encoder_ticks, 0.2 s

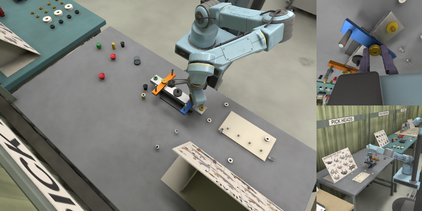R joints -72 64 -87 102 34 99 161, 513 212 90, 0 -1 -100, 64 77 -1, 24. Torso joints 481. Base. Camera 950 380 775, -40 -31 -86, -63 77 1
1233,2775,1056,3209,2437,3172,3881,24,481,0,0,2048

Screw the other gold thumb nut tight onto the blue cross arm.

1233,2781,1051,3205,2437,3178,3892,0,482,0,0,2048
